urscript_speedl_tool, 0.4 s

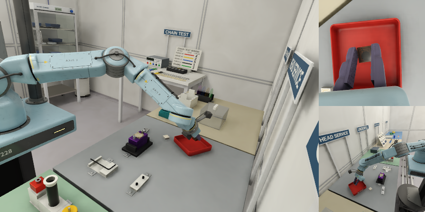R 220 441 721, 55 73 40, 57 1 -82, 22. Camera 498, 4 39 92, 99 -10 0

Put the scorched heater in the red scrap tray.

speedl(in_tool([-0.008, -0.003, 0.016, 0.00, 0.00, 0.00]), a=5)
rq_move(255)
